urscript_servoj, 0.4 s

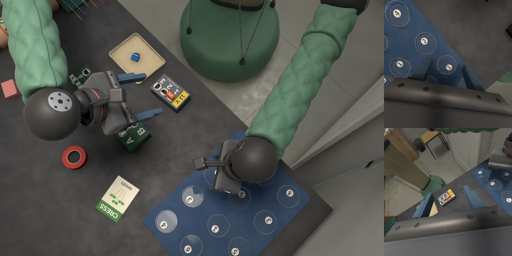R joints 58 27 -59 70 110 -102 96, 820 -98 234, -58 54 -61, 76 63 -17, 72. L joints 37 7 -23 68 36 -93 113, 910 78 54, 1 -31 -95, -100 -3 0, 72. Torso joints 848. Camera 1072 61 881, -30 -7 -95, -24 97 0
servoj([1.0075, 0.4798, -1.0339, 1.2286, 1.9254, -1.7750, 1.6761]) # right
rq_move(88) # right
servoj([0.6473, 0.1207, -0.4040, 1.1876, 0.6326, -1.6262, 1.9670]) # left
rq_move(88) # left
set_torso([0.848])

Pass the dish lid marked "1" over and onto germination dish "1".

servoj([1.0079, 0.4793, -1.0338, 1.2272, 1.9255, -1.7755, 1.6755]) # right
servoj([0.6385, 0.1148, -0.4052, 1.1429, 0.6247, -1.5827, 1.9419]) # left
